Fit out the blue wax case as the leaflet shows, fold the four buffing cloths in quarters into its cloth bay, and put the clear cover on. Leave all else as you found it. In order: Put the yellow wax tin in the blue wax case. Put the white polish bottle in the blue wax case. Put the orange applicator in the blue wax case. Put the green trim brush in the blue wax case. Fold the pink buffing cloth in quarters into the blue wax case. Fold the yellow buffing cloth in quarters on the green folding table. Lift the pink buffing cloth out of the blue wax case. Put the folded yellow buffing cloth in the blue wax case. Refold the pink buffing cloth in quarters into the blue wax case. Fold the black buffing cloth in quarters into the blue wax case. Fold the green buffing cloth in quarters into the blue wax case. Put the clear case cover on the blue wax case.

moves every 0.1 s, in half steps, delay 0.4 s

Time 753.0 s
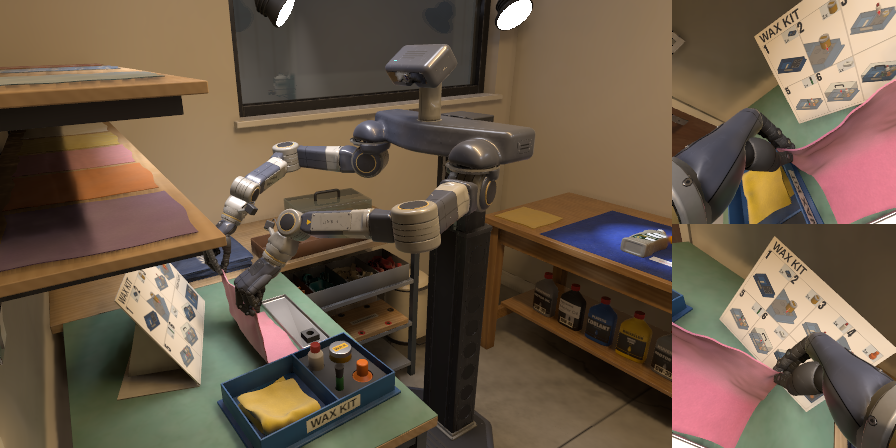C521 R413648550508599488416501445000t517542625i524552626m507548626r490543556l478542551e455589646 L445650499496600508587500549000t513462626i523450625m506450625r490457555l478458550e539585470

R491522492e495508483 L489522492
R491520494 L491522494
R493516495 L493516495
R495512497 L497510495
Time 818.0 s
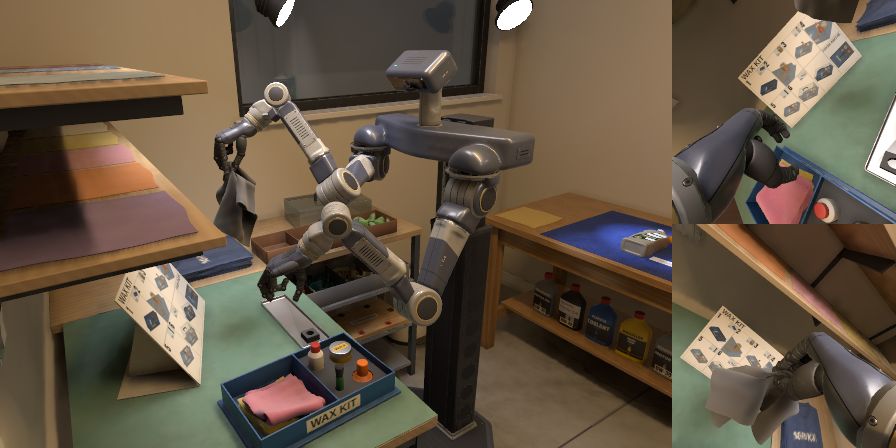C521 R425576558480598492409479464000t516536625i525550626m503547625r490543556l478542551e500589549 L466638498490600500600510499044t515483624i523424625m506424625r490460566l479461560e547647502

hold
hold
hold
hold
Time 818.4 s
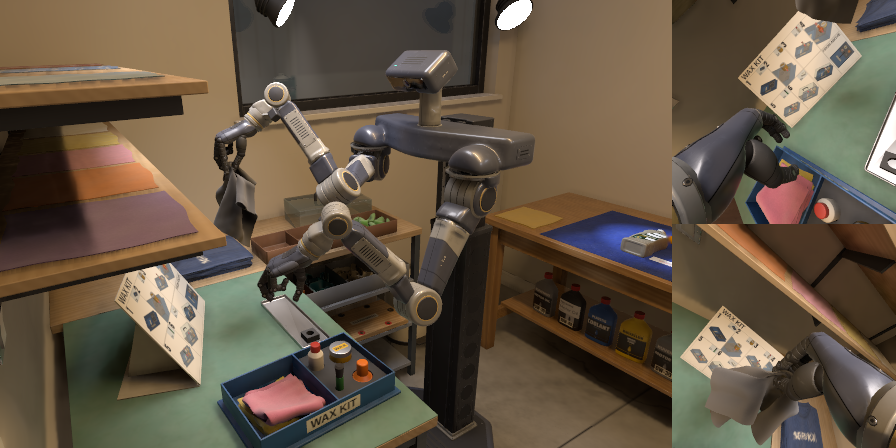C521 R425576558480598492409479464000t516536625i525550626m503547625r490543556l478542551e500589549 L466638498490600500600510499044t515483624i523424625m506424625r490460566l479461560e547647502

hold
L499496504498500502500
L492488509496504507500
L483478515493510513500e498496487
L477470522491516516500e498492481
L470462529489520522500e498488479
L466452538489524526500e498484477
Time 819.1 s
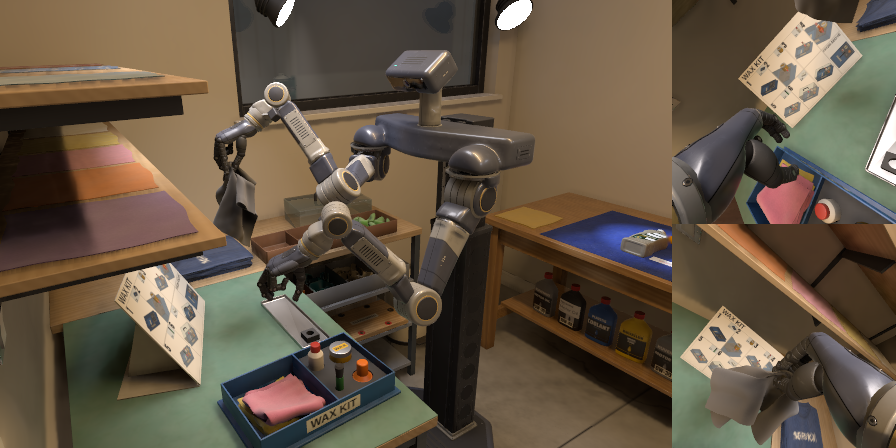C521 R425576558480598492409479464000t516536625i525550626m503547625r490543556l478542551e500589549 L465637499488599499599512498044t515483624i523424625m506424625r490460566l479461560e547647502

L466446548486528532500e499482473
L465440562483534535500e500480469
L468438571482536537500e501476465
L474440580484538540500e503474462
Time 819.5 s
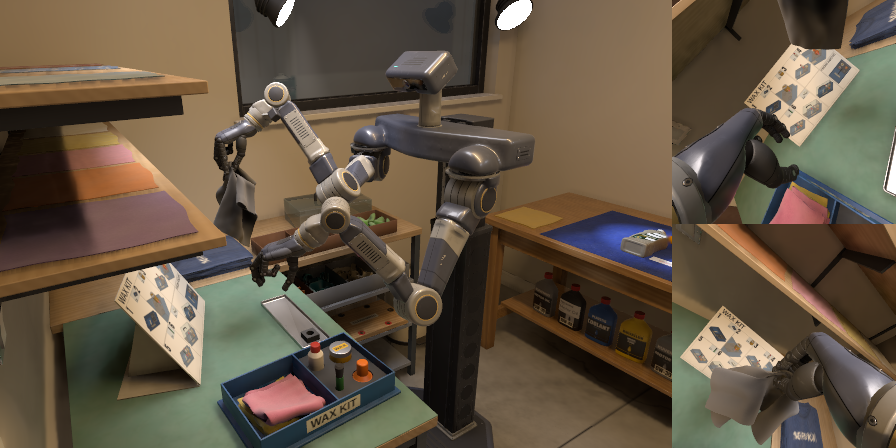C521 R425576558480598493409479464000t516536625i525550626m503547625r490543556l478542551e500589549 L458629504472596494595526482044t515483624i523424625m506424625r490460566l479461560e546645497

R502500502 L484444591486540540500e506472458
L496448595490542539500e509468457
L505456597493542537500e513464456
L514468594495540536500e517462454
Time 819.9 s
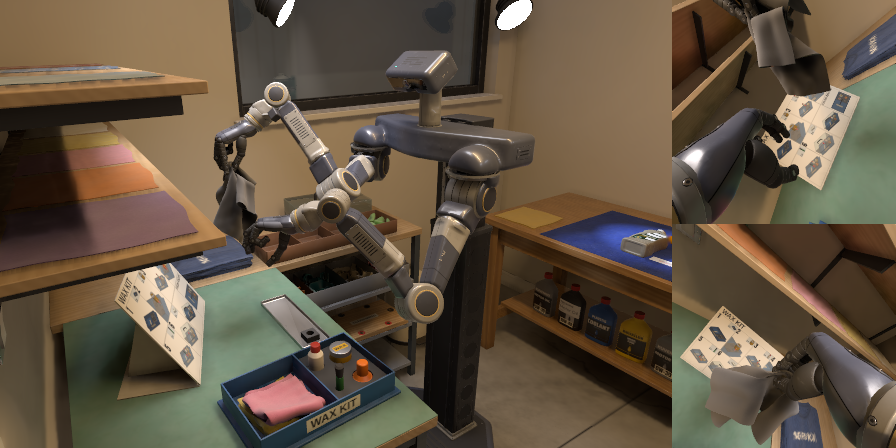C521 R425576558480598492409479464000t516536625i525550626m503547625r490543556l478542551e500589549 L449616519446584493576546454044t515483624i523424625m506424625r490460566l479461560e546640490

L523480588499536535500e519460455
L530490577504532529500e521458453
L535502562508526524500e523454458
L534510545510520520500e527450456
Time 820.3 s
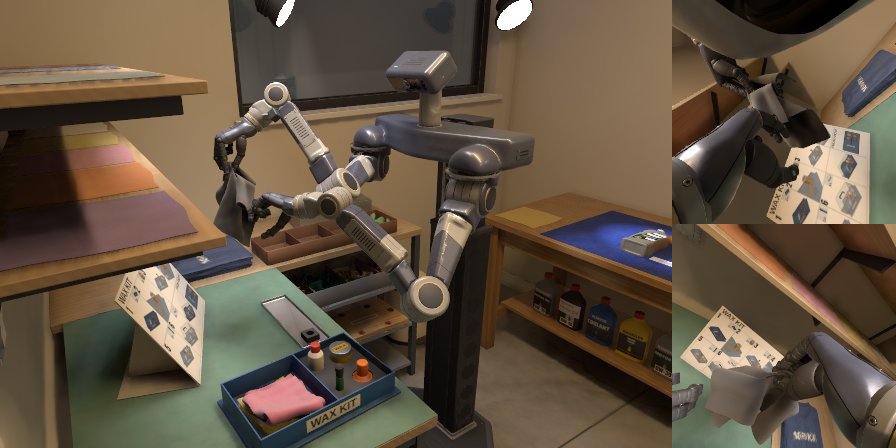C521 R425576559480598492409479464000t516536625i525550626m503547625r490543556l478542551e500589549 L449606540425566508544558432044t515483624i523424625m506424625r490460566l479461560e548632480

L529518526513512517500e527446458
L520522510514504513500e521442463
L513524498512498513500e512438470
L505526487508490512500e505436474
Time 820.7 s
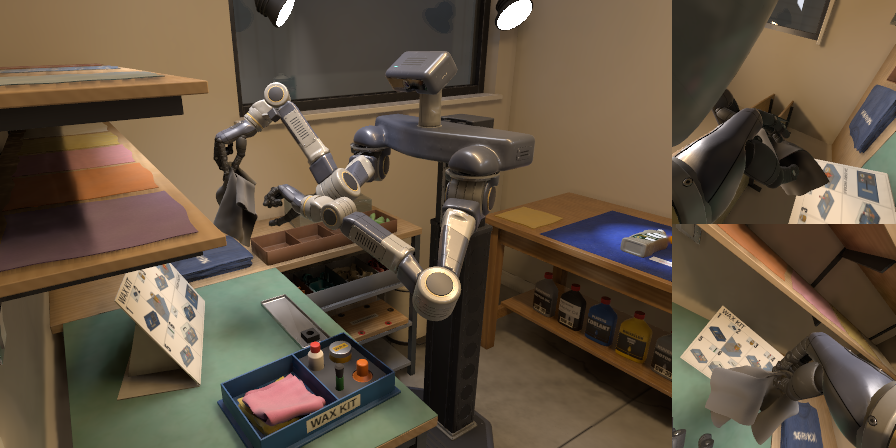C521 R425576558480598492409479464000t516536625i525550626m503547625r490543556l478542551e500589549 L456606555417548528516569429044t515483624i523424625m506424625r490460566l479461560e554622471

L498528471504484511500e500438480
L495530454502478509500e501442484
L494534440500472508500e503446486
L496534428498468508500e504454491
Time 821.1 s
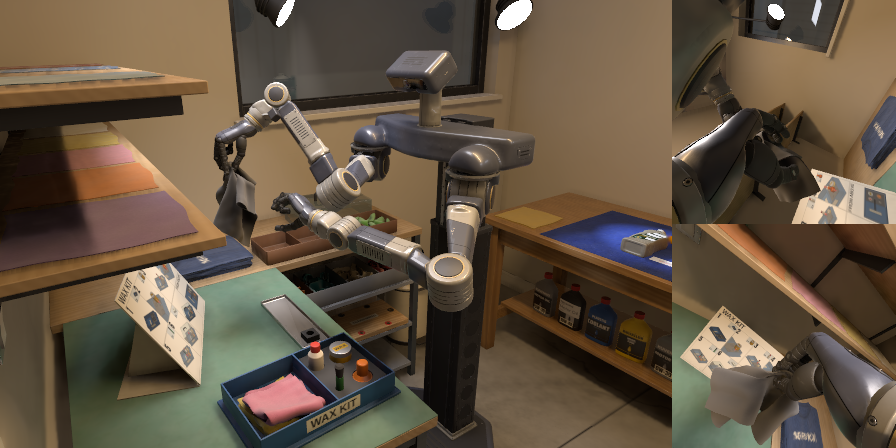C521 R425576558480598492409479464000t516536625i525550626m503547625r490543556l478542551e500589549 L457611553412539529512575435044t515483624i523424625m506424625r490460566l479461560e557611464

L497532422495468505500e505460493
L501530421491468504500e503458495
L503528421491468504500e503462495
L506522426491472502500e505470497
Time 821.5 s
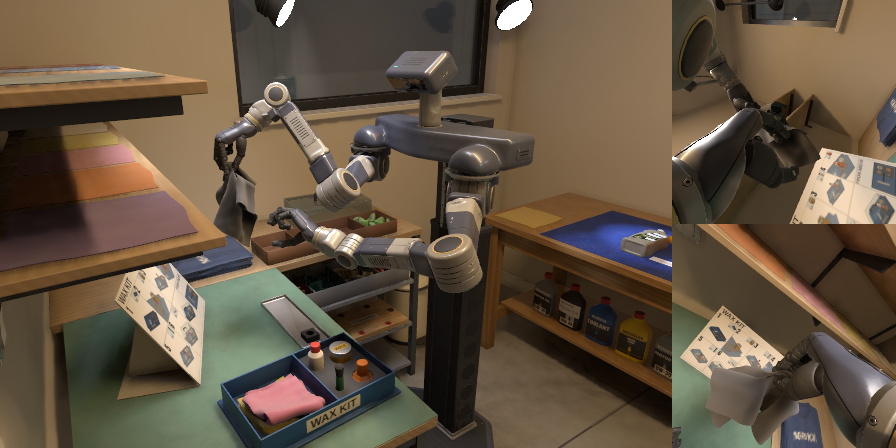C521 R425576558480598492409479464000t516536625i525550626m503547625r490543556l478542551e500589549 L456618539406533511520576438044t515483624i523424625m506424625r490460566l479461560e558599461

L507518436491474502500e500472498
L508514447491478502500e500480498
L508510461492484500500e500484500
L505506473494488499500e500488500
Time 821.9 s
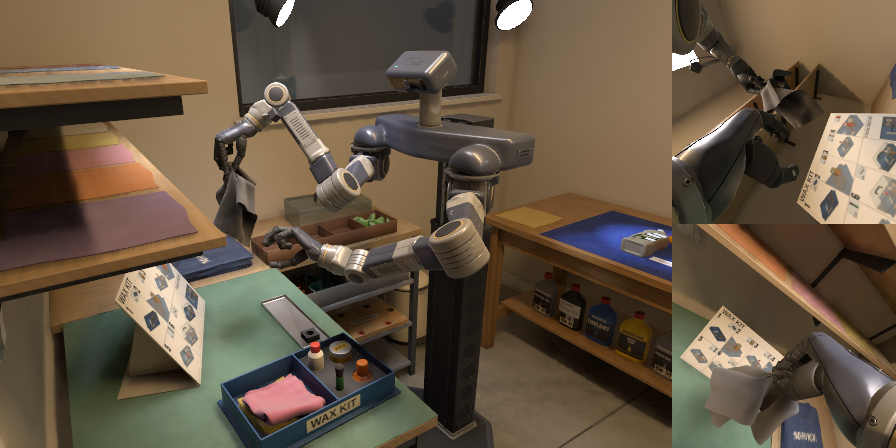C521 R425576558480598492409479464000t516536625i525550626m503547625r490543556l478542551e500589549 L456624521405530488531573439044t515483624i523424625m506424625r490460566l479461560e560591460

L504500489
L502500498
hold
hold
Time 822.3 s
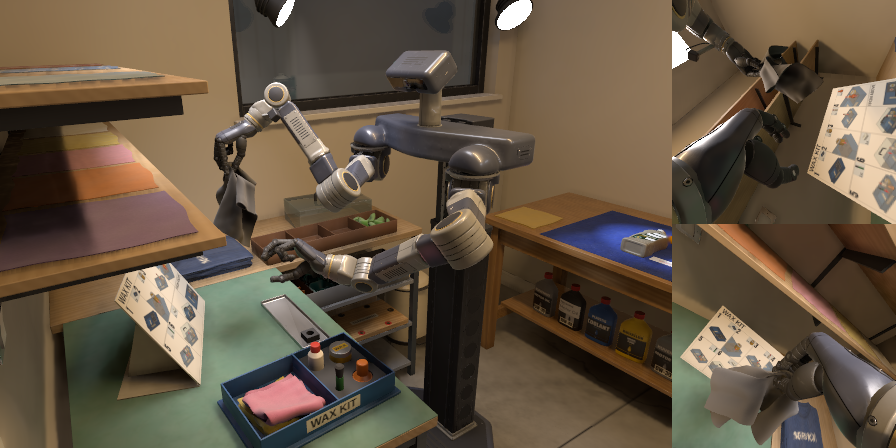C521 R425576558480598492409479464000t516536625i525550626m503547625r490543556l478542551e500589549 L458627510408528474539570440044t515483624i523424625m506424625r490460566l479461560e560587460

hold
hold
L501498504
L501498506
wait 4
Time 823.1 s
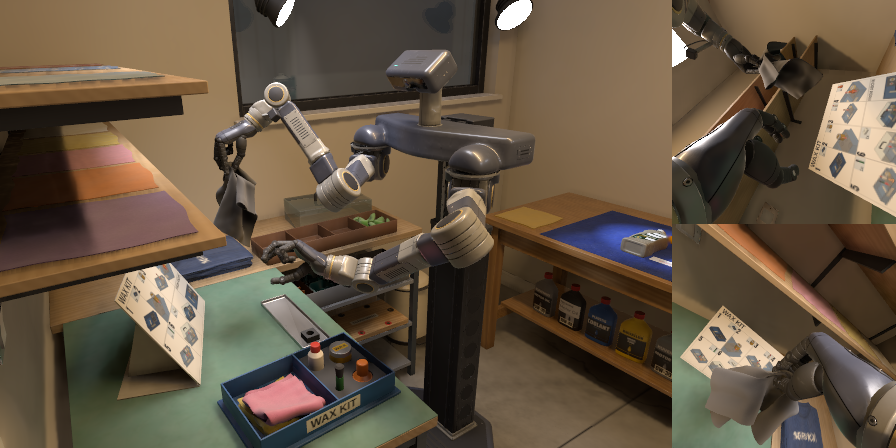C521 R425576558480598493409479464000t516536625i525550626m503547625r490543556l478542551e500589549 L458627510408529473539570440044t515483624i523424625m506424625r490460566l479461560e560587460

L500500502498498502500
L500500502491498502500
L498502502483498503500
L496504499475496503500
L494504499469494504500
L495504497464492505500
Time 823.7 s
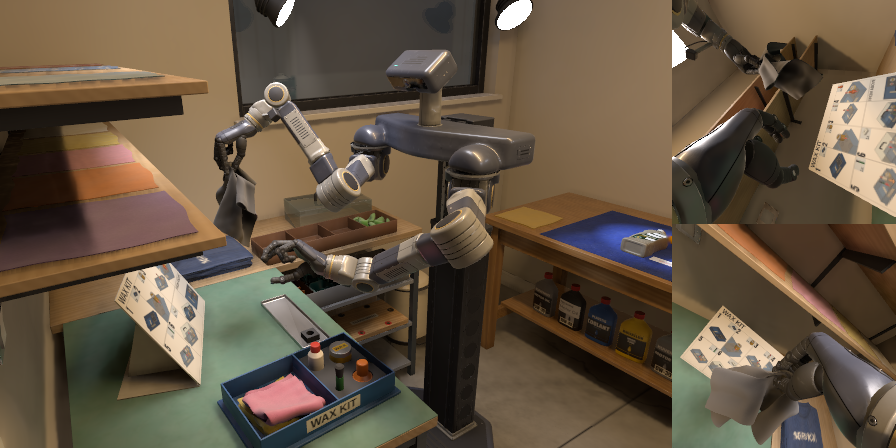C521 R425576558480598492409479464000t516536625i525550626m503547625r490543556l478542551e500589549 L457627510408527472539569439044t515483624i523424625m506424625r490460566l479461560e559587460

L492504498458492506500
L492504498450490506500
L490502498444488507500
L490500498440488506500
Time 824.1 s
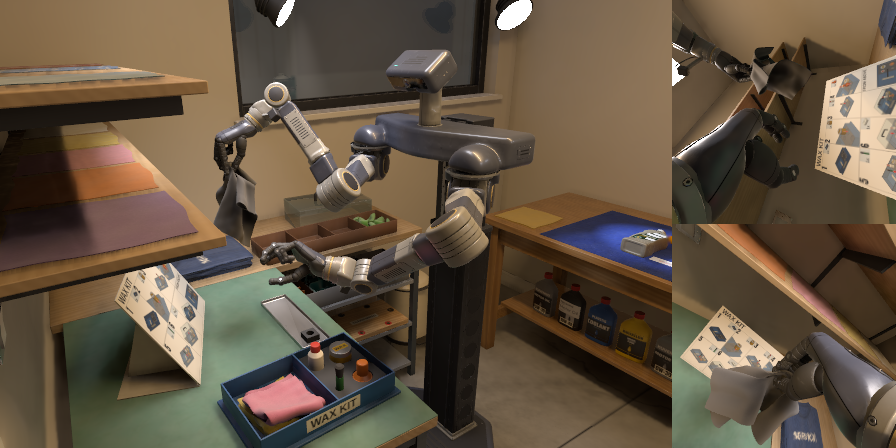C521 R425576558480598493409479464000t516536625i525550626m503547625r490543556l478542551e500589549 L456627509409519464540557428044t515483624i523424625m506424625r490460566l479461560e556587461

L490498500437488508500
L491496502433488509500
L491494502429488510500e475496513
L491492506426488512500
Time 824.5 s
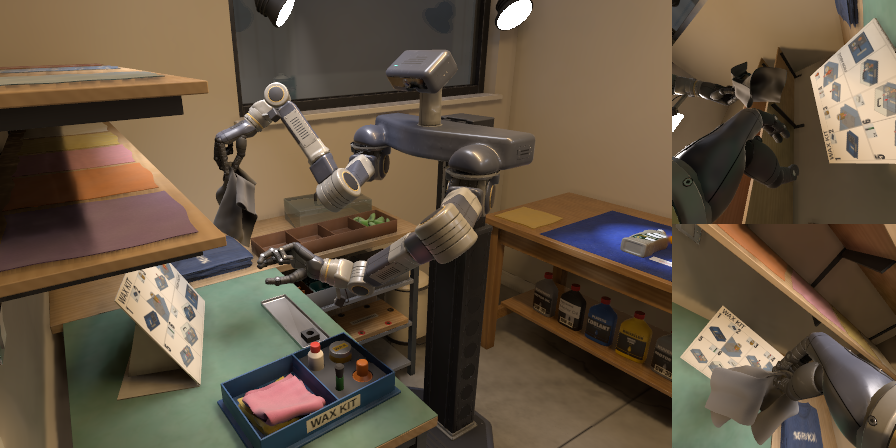C521 R425576558480598493409479464000t516536625i525550626m503547625r490543556l478542551e500589549 L454627508412495453545523414044t515483624i523424625m506424625r490460566l479461560e551585464

L490490508426486512500
L492488511426486514500
L493486515426486514500
L493486517428486512500
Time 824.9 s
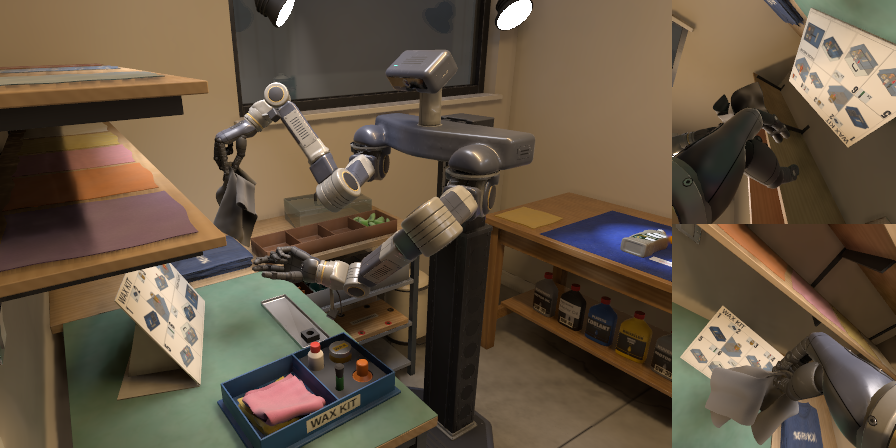C521 R425576558480598492409479464000t516536625i525550626m503547625r490543556l478542551e500589549 L452626508417467455551487415044t515483624i523424625m506424625r490460566l479461560e545583467

L494486519430488513500e476496520
L494488519432488513500e478498518
L494488519436488514500e478496518
L496488522440488513500
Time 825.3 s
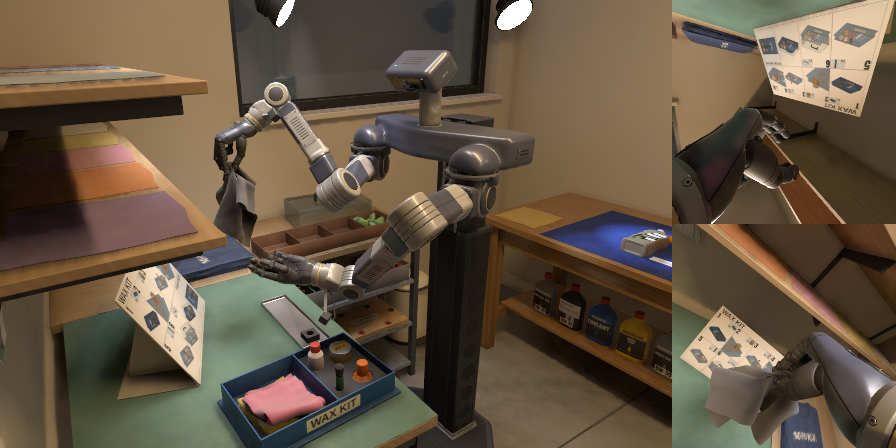C521 R425576558480598493409479464000t516536625i525550626m503547625r490543556l478542551e500589549 L450622511426439473562451439044t515483624i523424625m506424625r490460566l479461560e538581472

L498490522447488512500
L498492520453490511500
L498494518457492510500
L497494516466492508500
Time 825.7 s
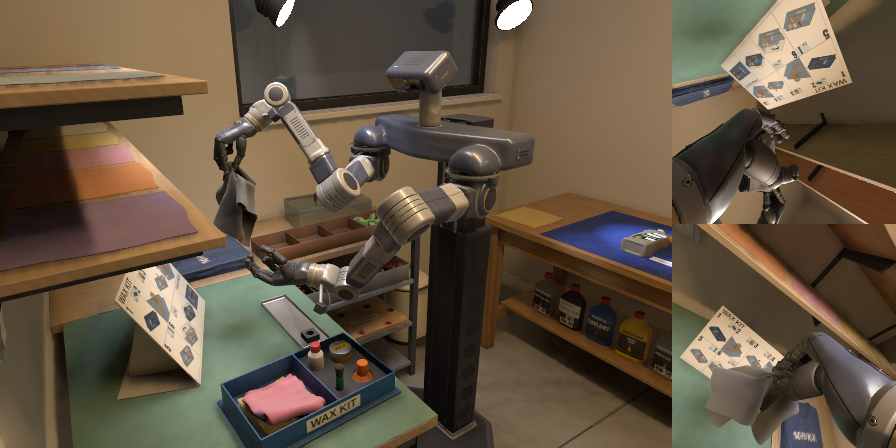C521 R425576558480598493409479464000t516536625i525550626m503547625r490543556l478542551e500589549 L449619516434425501572436474044t515483624i523424625m506424625r490460566l479461560e533580476

L498494512472494507500
L500496510481496504500
L501498506487496504500
L501498504
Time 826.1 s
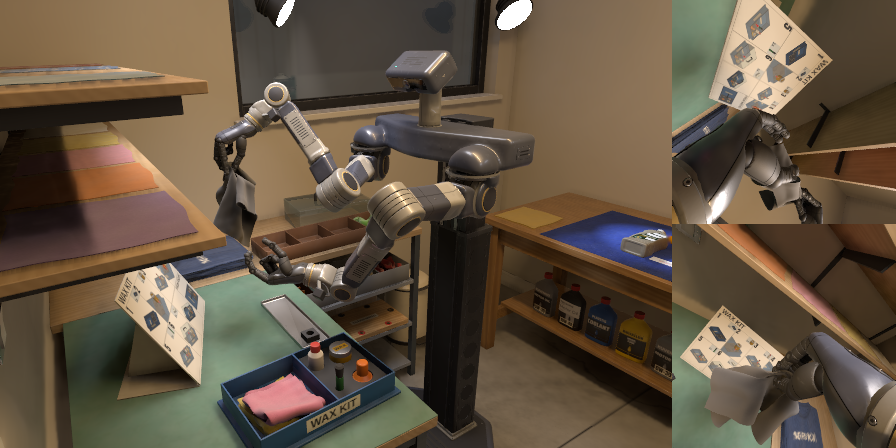C521 R425576558480598492409479464000t516536625i525550626m503547625r490543556l478542551e500589549 L448618521439424523578438502044t515483624i523424625m506424625r490460566l479461560e530579479

hold
hold
hold
hold
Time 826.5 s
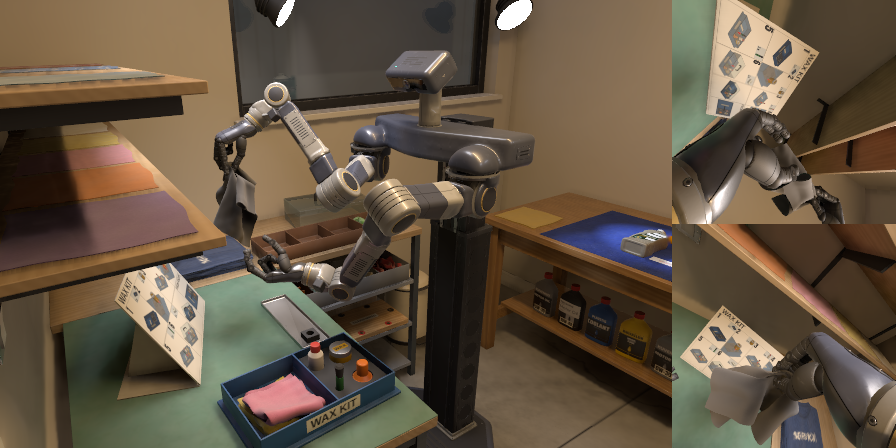C521 R425576558480598492409479464000t516536625i525550626m503547625r490543556l478542551e500589549 L448617523440426531580441513044t515483624i523424625m506424625r490460566l479461560e528578480

hold
L504498501
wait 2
L502500500500502500500t500499500i500501500m500501500
L500498502496506501500t500497500e508504491
L497494504491512502500t501489499i500505500m500505499r500500498l500500499e513506486
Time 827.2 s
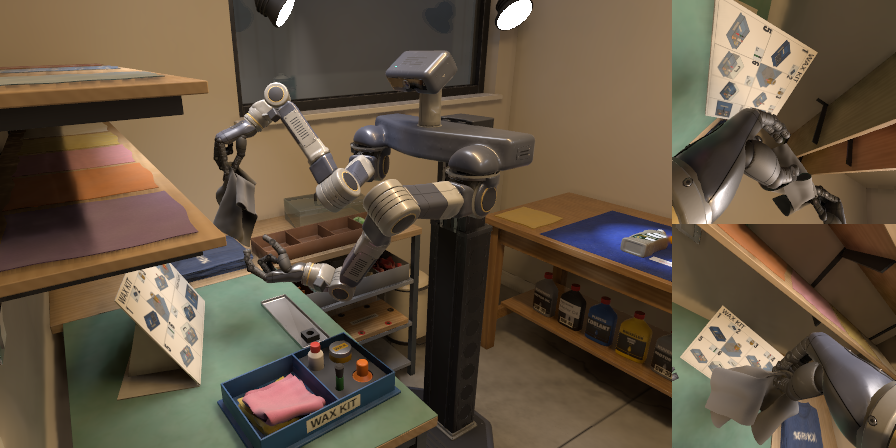C521 R425576558480598492409479464000t516536625i525550626m503547625r490543556l478542551e500589549 L448617523440426531580441513044t515483624i523424625m506424625r490460566l479461560e529578480

L495492505489518504500t500498500i500501500m500501500r501500500l501500500e515500485
L493490507487522504500t501490498i500506499m500505499r500500499l500500499e515496487
L492490509485526503500t499502501i500502500m500502501r500500501l500500501e517498485
L493490507483526505500t500495500i500503500m500502500r499500500l500500499e517498485
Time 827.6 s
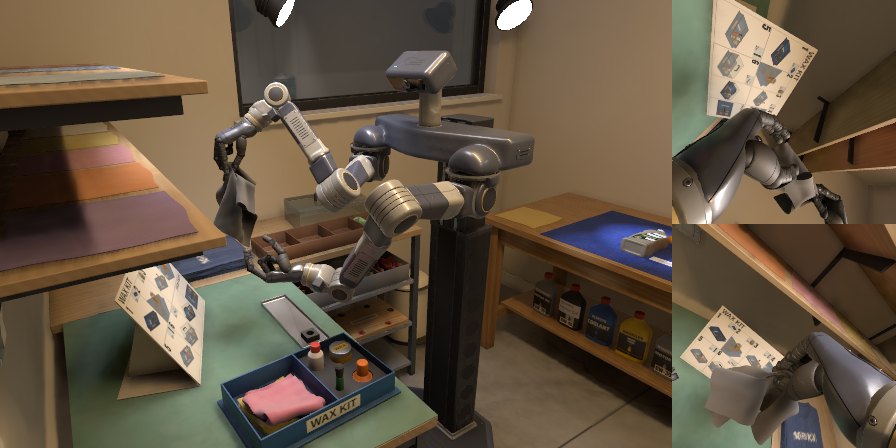C521 R425576559480598492409479464000t516536625i525550626m503547625r490543556l478542551e500589549 L448617523443426536581442511039t515479624i523426625m506426625r490460566l479461559e530578479

L493490507483526505500t499504501i500499501m500500501r500500501l500500501e510498492
L492490509483526505500i500499500e505496497
L492488509485524505500e502498498
L492488509485524505500e500500500
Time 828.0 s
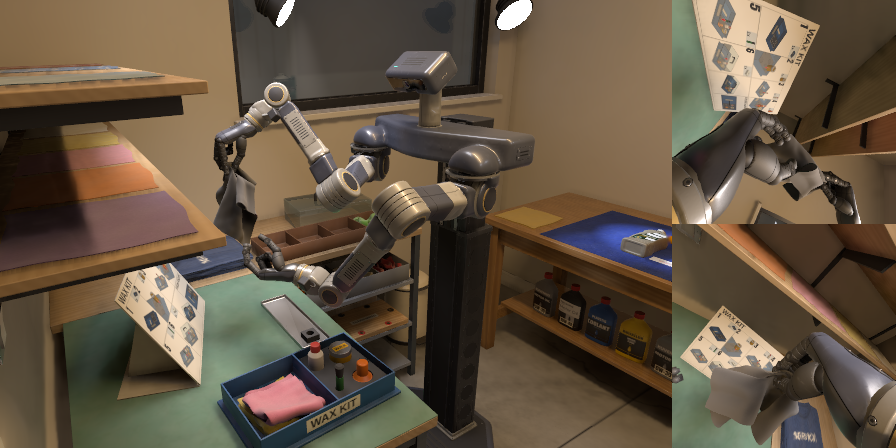C521 R425576558480598492409479464000t516536625i525550626m503547625r490543556l478542551e500589549 L446615525453430553584445502031t515475624i523430625m506429625r490460566l478461559e534578475

L492488511485526505500e498504502
L492488511483526505500e493504505
L492490509483526505500e490502508
L492488509485524505500e488504510
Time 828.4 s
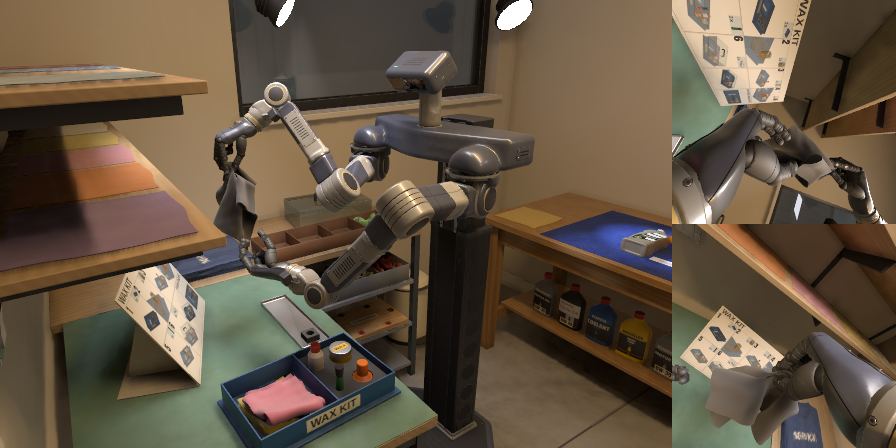C521 R425576558480598492409479464000t516536625i525550626m503547625r490543556l478542551e500589549 L445613527467435569585448492034t515477624i523429625m506429626r490460566l478461560e535577475

L494490509487520504500e488506510
L496494507491514502500e490506508
L499496504e493506505
Le498504502
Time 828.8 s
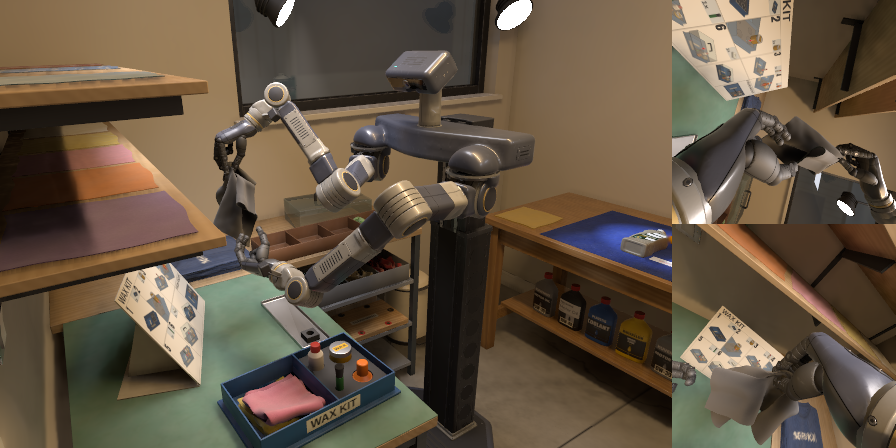C521 R425576558480598492409479464000t516536625i525550626m503547625r490543556l478542551e500589549 L443611529485444582584450481034t515478624i523429625m506429626r490460566l478461560e533578476

L504498503500500500500
hold
hold
hold
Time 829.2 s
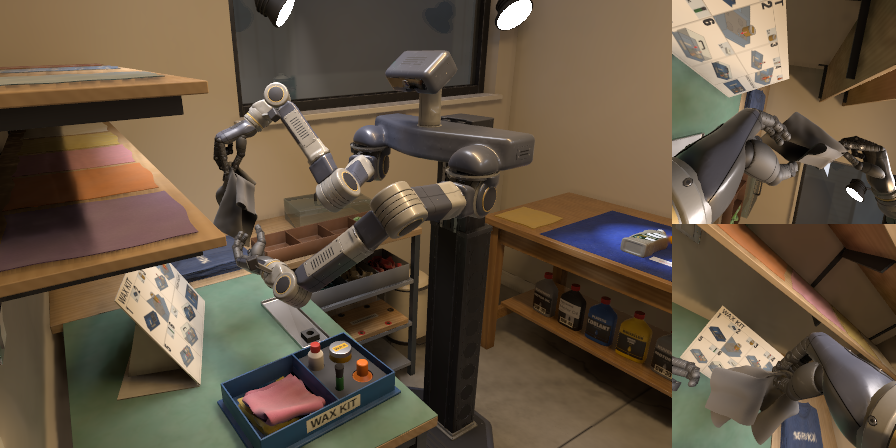C521 R425576558480598492409479464000t516536625i525550626m503547625r490543556l478542551e500589549 L442611530489447584584450478034t515477624i523429625m506429626r490460566l478461560e532578477

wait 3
L500500502500500498500
R501496504500496500500 L497504504512496482500e508510491
R499492504500492500500 L495508507525492464500e523520478
R499490506500490500500 L494508509531492455500e528528473
R499488506500488500500 L495508507533492456500e525522478
R499488506498488500500e495474503 L496508507533490458500e515512487
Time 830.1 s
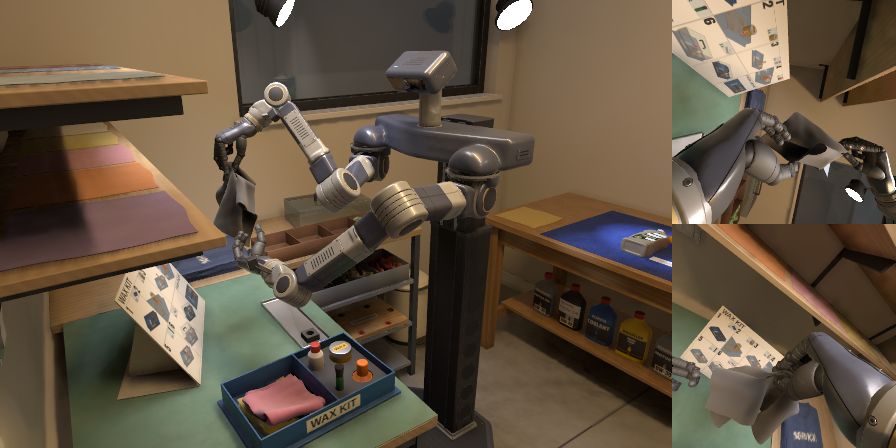C521 R425575559480598492410479463000t516536625i525550626m503547625r490543556l478542551e500588549 L442611530482443580579443477034t515478624i523429625m506429626r490460566l478461560e533579476

R497486505498486500500e502468502 L496508507535492458500e507500493
R497486505500484502500e499466504 L496506507536492460500e502496498
R496486507500484502500e497468505 L498506508536492462500e502496498
R496486507500484500500e490470508 L498506508536492462500e505500497
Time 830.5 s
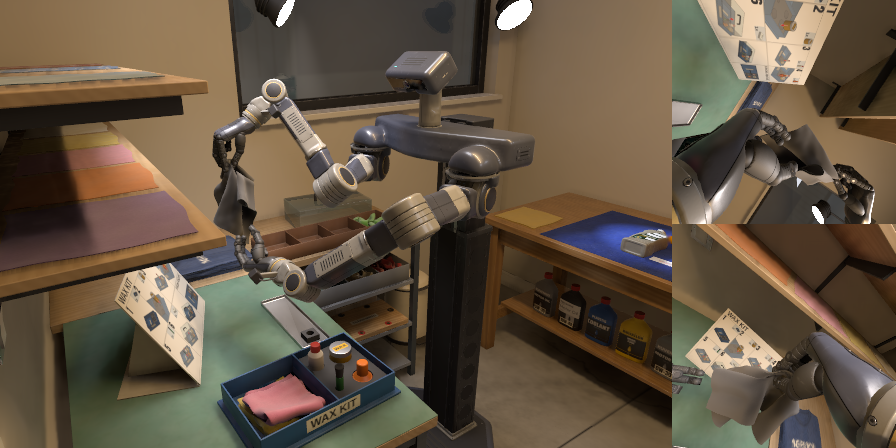C521 R424573559481598490413479456000t516536625i525550626m503547625r490543556l478542551e498584550 L439613531460435565562429466034t515478624i523429625m506429626r490460566l478461560e538583471

R497484505500484500500 L498506508538492463500e505500497
R497486505500486500500 L498506508540494463500e502500498
R499486506500486500500 L498504508542494463500
R497486505500486500500 L500504508543494466500
